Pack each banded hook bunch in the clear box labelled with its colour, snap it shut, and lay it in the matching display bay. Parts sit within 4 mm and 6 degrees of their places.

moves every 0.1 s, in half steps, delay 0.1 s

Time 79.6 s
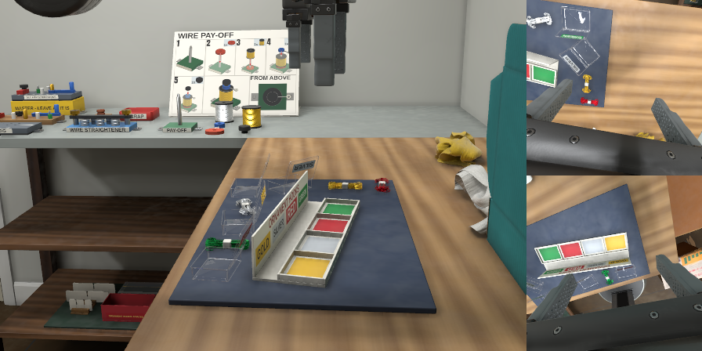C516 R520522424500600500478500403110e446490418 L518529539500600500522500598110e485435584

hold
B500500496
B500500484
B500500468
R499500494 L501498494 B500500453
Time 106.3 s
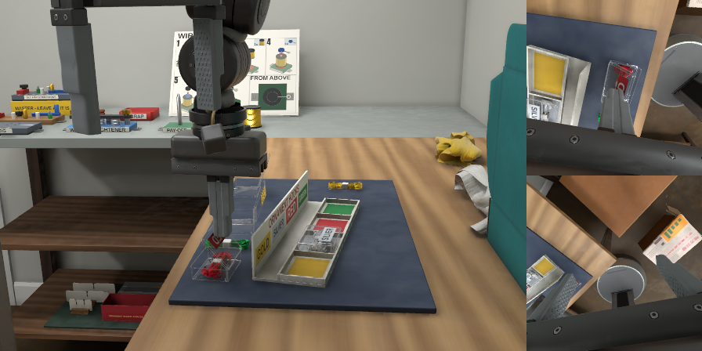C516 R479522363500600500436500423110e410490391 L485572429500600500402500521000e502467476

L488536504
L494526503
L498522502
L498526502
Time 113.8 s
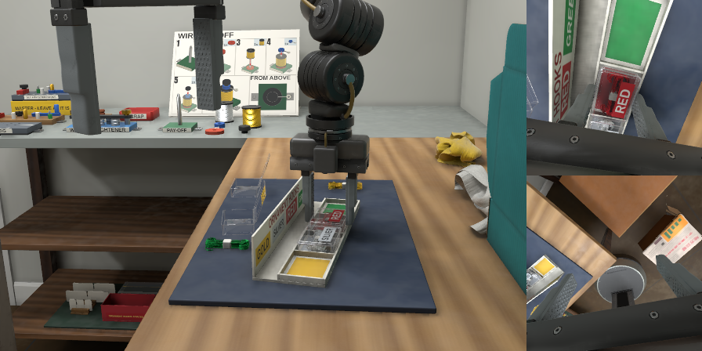C516 R479522363500600500436500423110e410490391 L524581464500600500596500473050e507479513

hold
hold
L500496500
L500484500
L498466498500502500500
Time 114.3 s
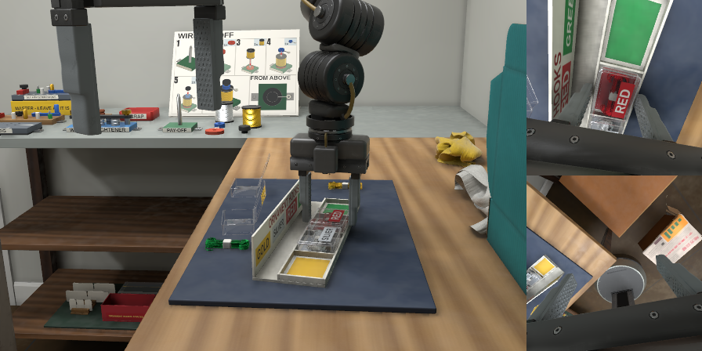C516 R479522363500600500436500423110e410490391 L524581464500600500596500473059e507478513

L491440495500510500500
L478424491500522500471
L457440483500546500500
L435472474500566502500
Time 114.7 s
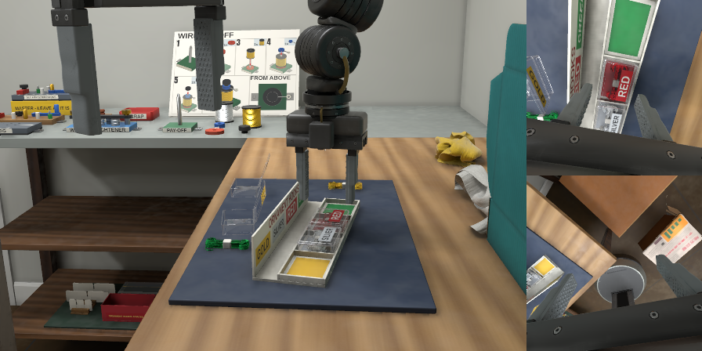C516 R479522363500600500436500423110e410490391 L522570463500600500594499466059e510473516

L426494469502576502500
L426500465500578500500
L426500467500578500500
L424500470500578500500
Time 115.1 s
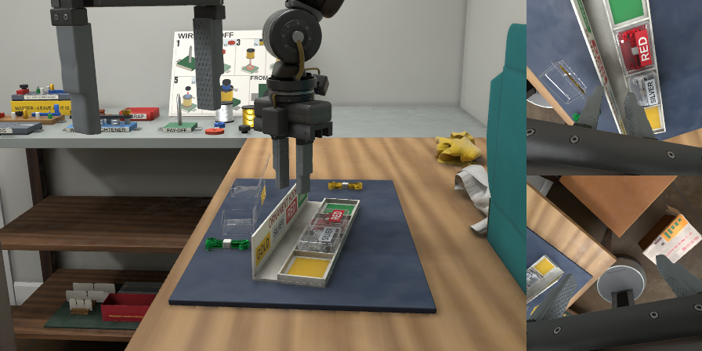C516 R479522363500600500436500423110e410490391 L508566457500600500565500424030e510473513

L426500469500578500500
L428506469500576500500
L439532473500564500500
L452558479500548502500e477526461
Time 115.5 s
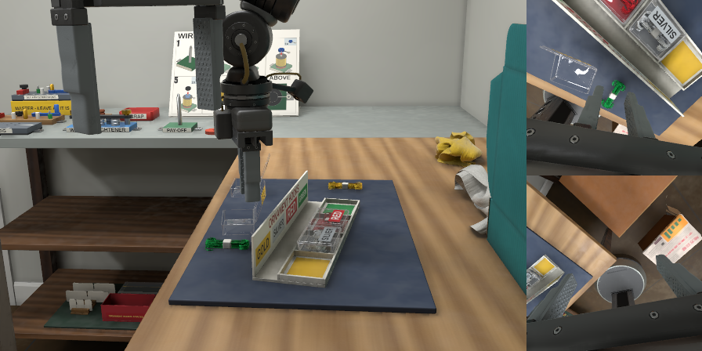C516 R479522363500600500436500423110e410490391 L493566451500600500514500401030e508474504

L472562490500528502500
L491546495
L498526500
hold
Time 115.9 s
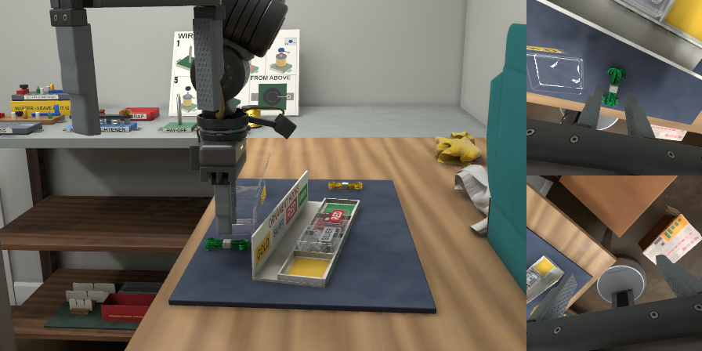C516 R479522363500600500436500423110e410490391 L486578448500600500490500400030e504479499

hold
hold
L500508502
L500516502
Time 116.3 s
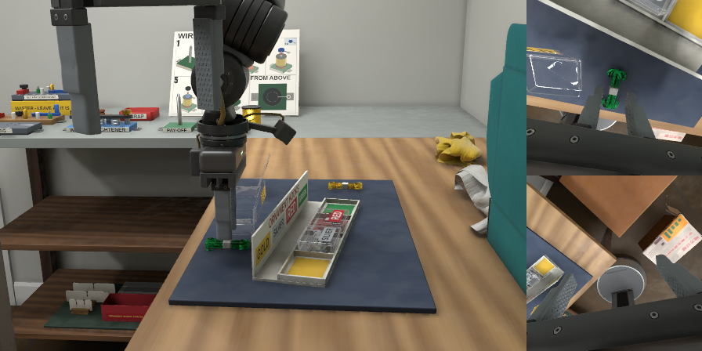C516 R479522363500600500436500423110e410490391 L486579448500600500491500400030e504480499

L498522502
L498520502500498500479
L500514500
hold
